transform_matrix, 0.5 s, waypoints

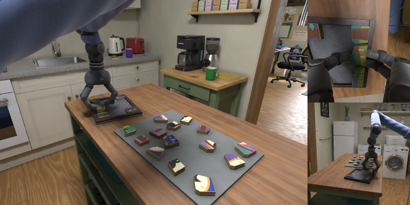R 584 182 45, -2 1 -100, -97 25 2, 35, tips 0 -30 159, 15 27 160, -15 28 160. Base. Camera 259 -584 403, 60 70 -39, 76 -65 0
matrix: -0.254 -0.967 -0.019 0.584 -0.967 0.253 0.014 0.182 -0.008 0.022 -1.000 0.045; gripper: 0.035; thumb: 0.000 -0.030 0.159; index: 0.015 0.027 0.160; middle: -0.015 0.028 0.160
base: 0.000 0.000 0.000

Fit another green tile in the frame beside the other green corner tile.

matrix: -0.254 -0.967 -0.019 0.582 -0.967 0.254 0.014 0.181 -0.008 0.021 -1.000 0.033; gripper: 0.031; thumb: 0.000 -0.028 0.158; index: 0.015 0.026 0.159; middle: -0.015 0.026 0.159
